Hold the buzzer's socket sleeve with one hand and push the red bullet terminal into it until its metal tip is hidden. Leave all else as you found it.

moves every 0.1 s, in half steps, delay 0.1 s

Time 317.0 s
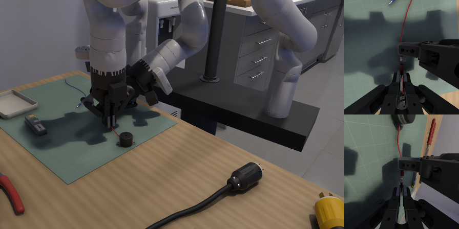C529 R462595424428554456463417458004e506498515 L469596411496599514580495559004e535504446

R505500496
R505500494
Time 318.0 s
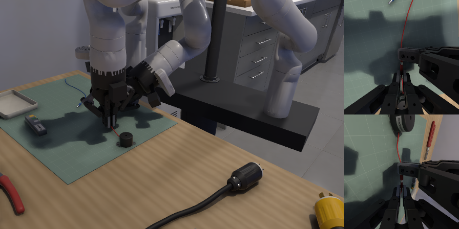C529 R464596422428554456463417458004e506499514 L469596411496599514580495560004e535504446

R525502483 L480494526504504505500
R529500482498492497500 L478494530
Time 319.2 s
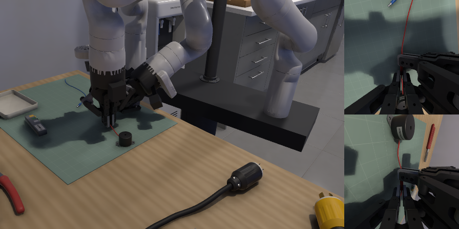C529 R465596421429554456463417458004e507500513 L468596412496599515581495559004e534504447

R515500493499496498500 L487496515502502503500
R511500494499498498500 L492498509501500502500
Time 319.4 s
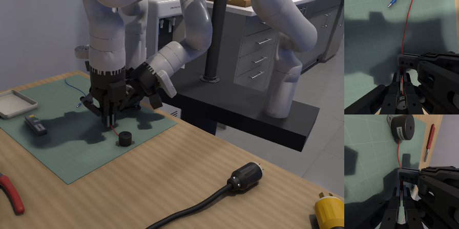C529 R465596421428554456464417458004e507500513 L468596412496599515581495559004e534504447

R506500498500500500500 L497498502500500500500
R500500500 L502500496500500500500
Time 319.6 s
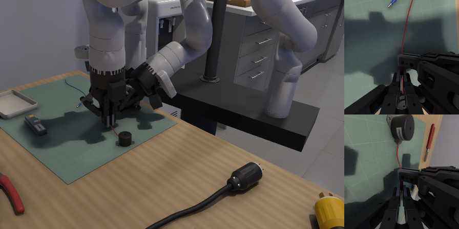C529 R465596421428554456464417458004e507500513 L468596412496599515581495559004e534504447

R495502504500500500500 L505502494500498500500
R492500503 L505502491499498498500
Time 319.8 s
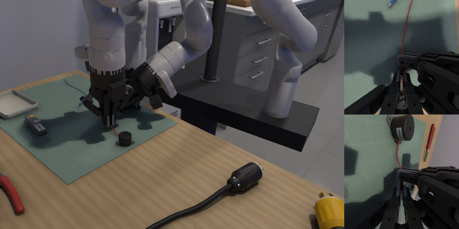C529 R465596421429554455463417458004e507500513 L468596412496599515581495559004e534504446

R494498502501502502500 L505498491
L504500495
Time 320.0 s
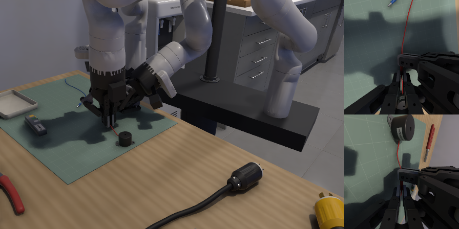C529 R465596421428554456464417458004e507500513 L468596412496599515581495559004e534505446

R497502502 L503502498
R498502501500500500510 L502500499500500500500
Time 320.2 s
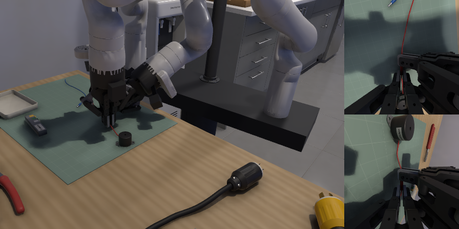C529 R465596421428554456464417458004e507501513 L468596412496599514580495559004e534504447

R500500500500500500508
hold
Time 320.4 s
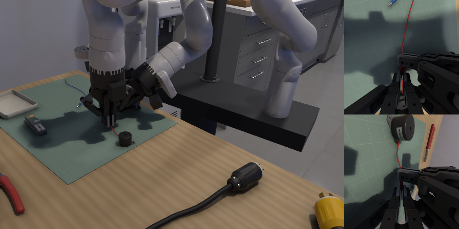C529 R465596421428554456464417458005e507500513 L469596412496599515580495559004e534504446

hold
L498500501
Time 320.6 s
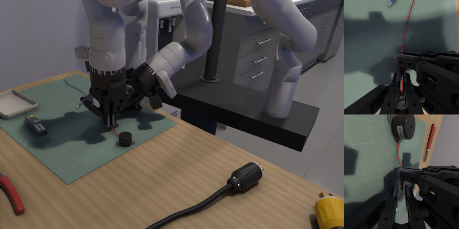C529 R465596421428554456464417458016e507501513 L469596412496599515580495559004e534504446

hold
R501498502
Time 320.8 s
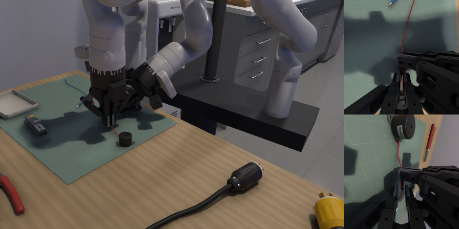C529 R465596421428554456464417458014e507501513 L468596412496599514580495559004e534504446

R502494506
R505488514 L500502500497500500500
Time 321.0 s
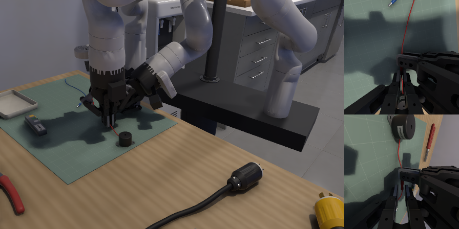C529 R465596421428554456464417458014e507500513 L468596412496599514580495559004e534505446

R508480527 L500506500489500499500
R509478544 L500510503481500495500
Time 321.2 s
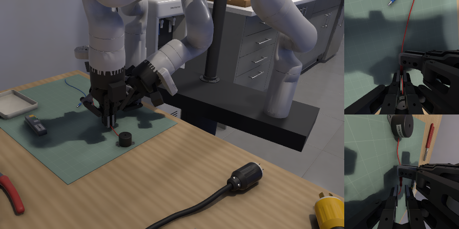C529 R466594424428554456464417458014e507498515 L469597412497599511580496559004e534503448

R508474559500498497500 L498510504481500495500
R504476570502498493500 L500512500484498495500
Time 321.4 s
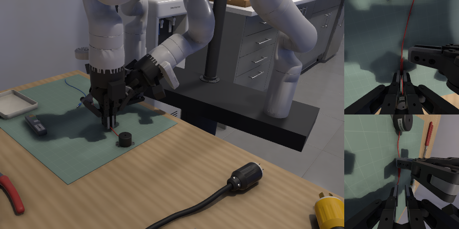C529 R467591431429554455463417457014e507492520 L468598413499600504580499560004e533501453

R495474572505494484500 L502508499e491492525
R488474570506488475500 L500502503497500500500
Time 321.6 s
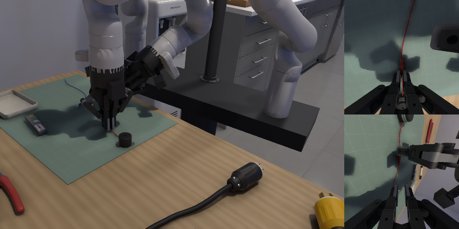C529 R467588438433559454460420455014e504484527 L469599412500600500580500560004e532500455

R478470566508488471500
R484474564509488470500 L500500500
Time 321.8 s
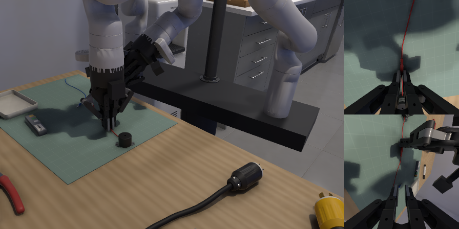C529 R464585446442566453454426451014e495475535 L468599412500600500580500560004e531500456

R487476551508488474500
R490484536505492481500 L500500500500500500514
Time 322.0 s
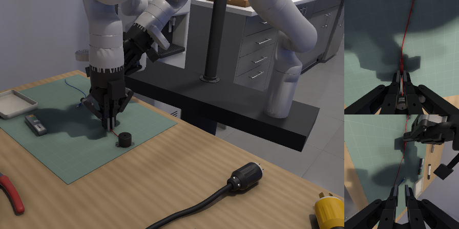C529 R463582452451573452450432447014e486468543 L468599412500600500580500560004e531500456

R494492518504496489500
L500500500
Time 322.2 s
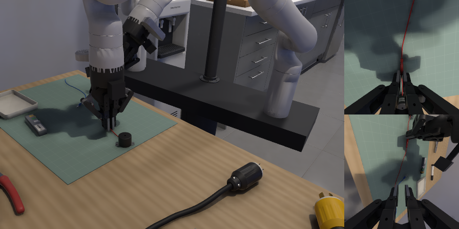C529 R462581454455576452448434445014e482465546 L468599412500600500580500560004e531500456

hold
hold
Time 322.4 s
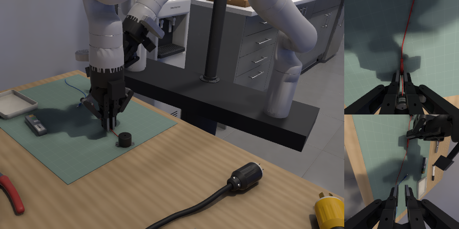C529 R462581454456576452448435445014e482465546 L468599412500600500580500560018e531500456

hold
L500500500
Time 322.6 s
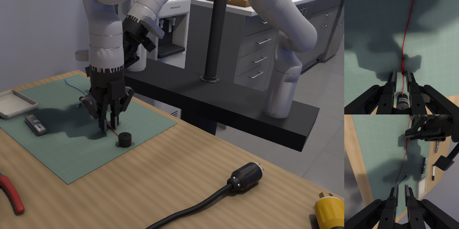C529 R462581454456576453447435445014e482465546 L468599412500600500580500560020e531500456

L500490500
L502478499
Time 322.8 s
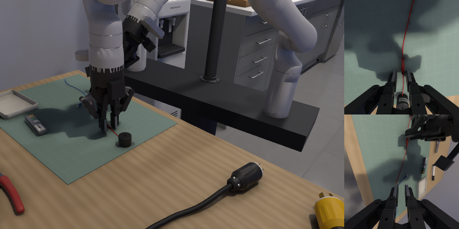C529 R462581454456576453447435445014e482465546 L469598412500600500580500560020e532500456

L506462495496500505500
L514456489493500511500
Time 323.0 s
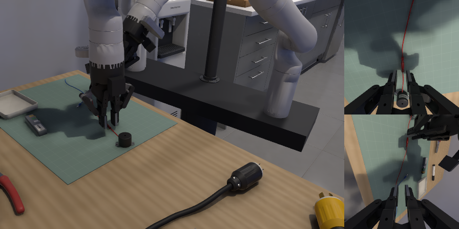C529 R462581454456576453447435445014e482465546 L469595412498600499580502560020e533497457

L524456482488500517500
L531462478485500519500
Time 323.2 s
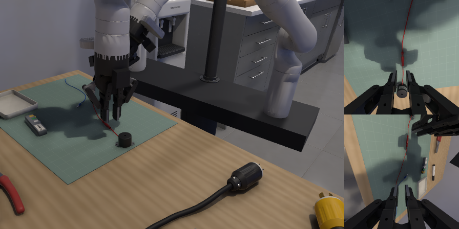C529 R462581454455576453447435445014e482465546 L471590410492600495580509560020e539490459

L537462476482500522500
L538460473481500525500
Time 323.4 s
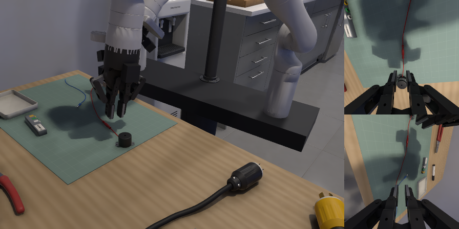C529 R462581454455576453447435445014e482465546 L475586408484598488578520559020e547481462

L531466478483500521500
L522476486488500514500
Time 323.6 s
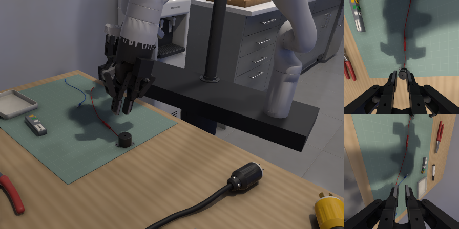C529 R462581454455576453447435445014e482465546 L479582405476595482576530557020e554475465

L511486494493500508500
hold
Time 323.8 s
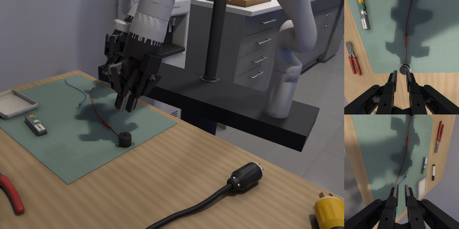C529 R462581454455576453447435445014e482465546 L480580404473594479575534557020e557473466

hold
hold
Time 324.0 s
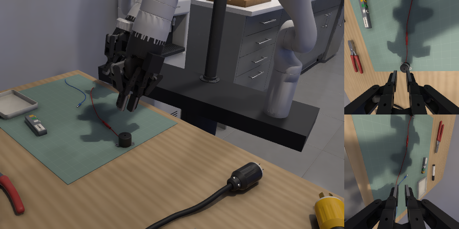C529 R462581454455576453447435445014e482465546 L480580404473594479575534556020e557473466

hold
hold
